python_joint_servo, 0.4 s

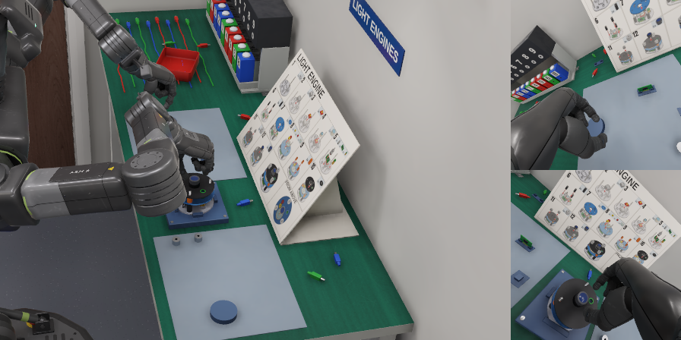R joints 122 29 -104 121 63 -74 93, 480 -34 111, 7 3 -100, 99 11 7, 19, tips 15 23 124, 15 70 126, 6 44 74, -10 41 66, -22 39 60. L joints 141 58 -124 133 69 -79 96, 443 248 111, 0 0 -100, -94 -35 0, 11, tips 15 -28 124, 15 -66 125, 7 -43 74, -10 -40 65, -21 -39 59. Torso joints 180. Base. Camera 164 -1469 1246, 24 76 -60, 97 -25 8
right.servo_j([2.131, 0.499, -1.815, 2.107, 1.107, -1.297, 1.621])
right.gripper.move(0.019)
right.move_thumb(0.015, 0.023, 0.124)
right.move_index(0.015, 0.070, 0.126)
right.move_middle(0.006, 0.044, 0.074)
right.move_ring(-0.010, 0.041, 0.066)
right.move_little(-0.022, 0.039, 0.060)
left.servo_j([2.456, 1.011, -2.158, 2.326, 1.211, -1.382, 1.669])
left.gripper.move(0.011)
left.move_thumb(0.015, -0.028, 0.124)
left.move_index(0.015, -0.066, 0.125)
left.move_middle(0.007, -0.043, 0.074)
left.move_ring(-0.010, -0.040, 0.065)
left.move_little(-0.021, -0.039, 0.059)
torso.move(0.180)
base.move(0.000, 0.000, 0.000)

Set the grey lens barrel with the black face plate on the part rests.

right.servo_j([2.154, 0.413, -1.807, 2.014, 1.229, -1.365, 1.655])
right.move_index(0.015, 0.070, 0.125)
right.move_little(-0.021, 0.039, 0.059)
left.servo_j([2.459, 1.009, -2.156, 2.329, 1.211, -1.386, 1.674])
left.move_index(0.015, -0.065, 0.125)
left.move_middle(0.006, -0.043, 0.074)
left.move_ring(-0.010, -0.040, 0.066)
